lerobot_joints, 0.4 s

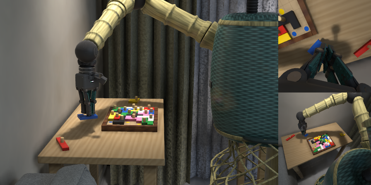R joints 120 12 57 100 -62 -62 -70, 691 107 92, 0 0 -100, 61 79 1, 5. Torso joints 498. Camera 407 1597 502, 5 -97 -22, -100 -5 0
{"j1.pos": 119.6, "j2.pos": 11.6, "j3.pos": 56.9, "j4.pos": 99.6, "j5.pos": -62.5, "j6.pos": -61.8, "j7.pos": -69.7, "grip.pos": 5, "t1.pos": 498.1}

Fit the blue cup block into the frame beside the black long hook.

{"j1.pos": 126.0, "j2.pos": 10.6, "j3.pos": 50.4, "j4.pos": 105.0, "j5.pos": -57.3, "j6.pos": -55.1, "j7.pos": -31.3, "grip.pos": 0, "t1.pos": 498.2}
